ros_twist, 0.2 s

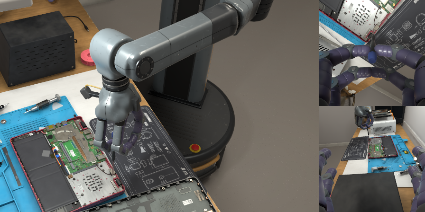R 501 -374 260, 61 73 -29, 75 -66 -9, 151, tips 22 -87 176, 22 87 176, -22 87 176, -22 -87 176. L 806 58 146, 12 16 -98, -99 12 -10, 4, tips 23 12 156, 22 -11 156, -22 -6 154, -22 7 154. Camera 1526 309 1039, -70 -17 -70, -31 95 9

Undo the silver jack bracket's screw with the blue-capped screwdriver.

right_twist: {linear: {x: 0.000, y: 0.000, z: 0.000}, angular: {x: 0.00, y: 0.00, z: 0.00}}
right_gripper: {position: 0.151}
right_thumb: {thumb_x: 0.000, thumb_y: 0.000, thumb_z: 0.000}
right_index: {index_x: 0.000, index_y: 0.000, index_z: 0.000}
right_middle: {middle_x: 0.000, middle_y: 0.000, middle_z: 0.000}
right_ring: {ring_x: 0.000, ring_y: 0.000, ring_z: 0.000}
left_twist: {linear: {x: 0.000, y: 0.000, z: -0.005}, angular: {x: 0.00, y: 0.00, z: 0.00}}
left_gripper: {position: 0.000}
left_thumb: {thumb_x: 0.000, thumb_y: 0.000, thumb_z: 0.000}
left_index: {index_x: 0.000, index_y: 0.000, index_z: 0.000}
left_middle: {middle_x: 0.000, middle_y: 0.000, middle_z: 0.000}
left_ring: {ring_x: 0.000, ring_y: 0.000, ring_z: 0.000}
